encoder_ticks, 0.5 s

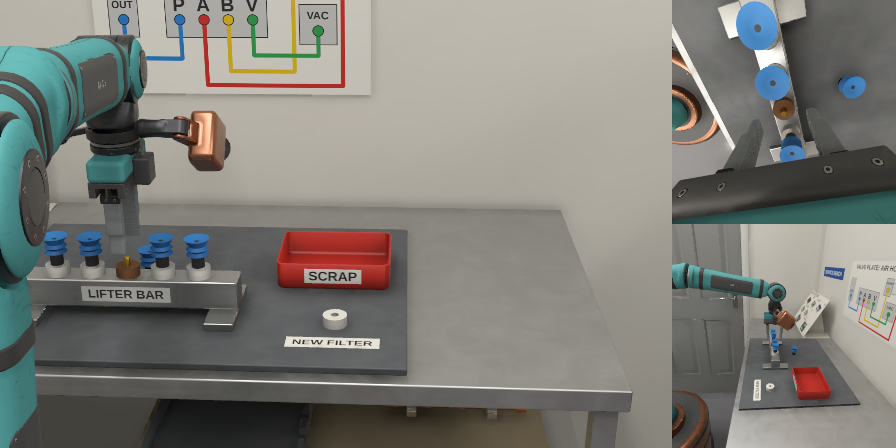R joints -26 3 95 0 81 96, 627 280 118, 0 0 -100, 94 35 0, 55. Camera -323 -476 616, 84 39 -38, 42 -91 -1
1748,2086,3131,2045,2975,3136,55

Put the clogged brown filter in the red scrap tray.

1747,2090,3174,2045,2927,3137,55
